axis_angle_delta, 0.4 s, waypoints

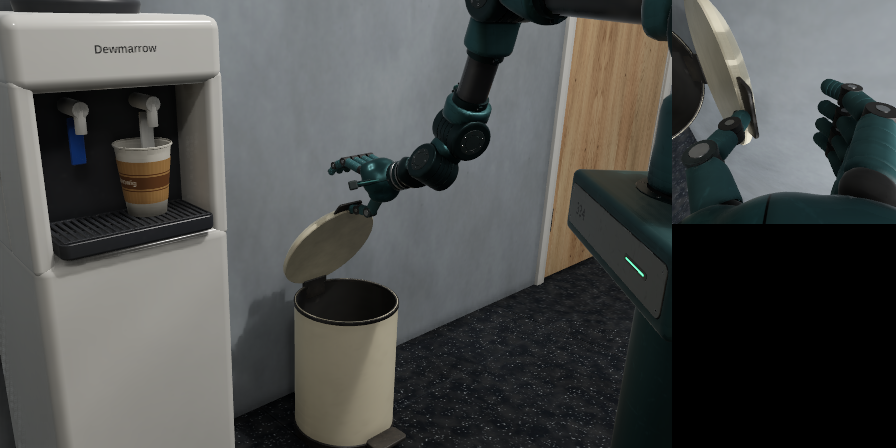R 460 -674 615, 67 -65 -36, 26 -26 93, 73, tips 0 -47 144, 35 44 146, 12 44 146, -12 44 146, -35 44 146. Camera 396 710 990, 6 -95 -31, -100 -7 2

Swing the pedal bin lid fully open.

position: 6.2 -6.2 3.6; rotation: -0.71 -0.21 -0.67 0.5; gripper: 7.0; thumb: 0.0 0.2 0.0; index: 0.0 0.1 0.0; middle: 0.0 0.1 0.0; ring: 0.0 0.1 0.0; little: 0.0 0.1 0.0
